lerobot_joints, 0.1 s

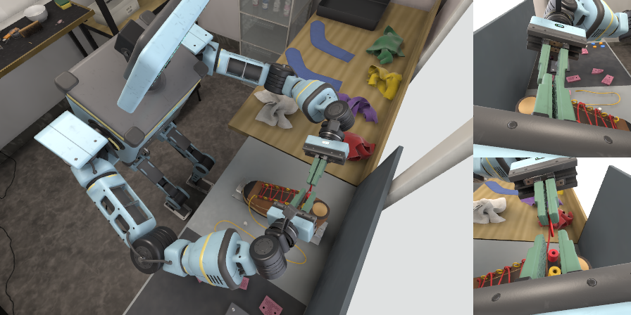R joints 103 20 -46 65 116 -66 -77, 666 -15 246, 7 96 -26, 94 2 34, 18. L joints 107 24 -53 68 124 -60 -77, 660 22 266, 8 -97 -22, -95 -1 -32, 3. Torso joints 308. Base. Camera 652 -301 876, -29 40 -87, 84 54 -4
{"right_j1.pos": 103.4, "right_j2.pos": 19.6, "right_j3.pos": -46.2, "right_j4.pos": 64.7, "right_j5.pos": 115.6, "right_j6.pos": -65.6, "right_j7.pos": -77.2, "right_grip.pos": 16, "left_j1.pos": 106.5, "left_j2.pos": 24.2, "left_j3.pos": -53.1, "left_j4.pos": 68.3, "left_j5.pos": 124.1, "left_j6.pos": -59.9, "left_j7.pos": -76.6, "left_grip.pos": 3, "t1.pos": 307.8, "forward.pos": 0.0, "left.pos": 0.0, "turn_left.pos": 0.0}

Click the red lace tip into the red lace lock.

{"right_j1.pos": 103.7, "right_j2.pos": 23.2, "right_j3.pos": -47.4, "right_j4.pos": 68.9, "right_j5.pos": 113.0, "right_j6.pos": -65.6, "right_j7.pos": -74.3, "right_grip.pos": 41, "left_j1.pos": 108.6, "left_j2.pos": 25.3, "left_j3.pos": -56.2, "left_j4.pos": 69.9, "left_j5.pos": 122.1, "left_j6.pos": -58.4, "left_j7.pos": -71.0, "left_grip.pos": 0, "t1.pos": 308.0, "forward.pos": 0.1, "left.pos": 0.0, "turn_left.pos": 0.0}
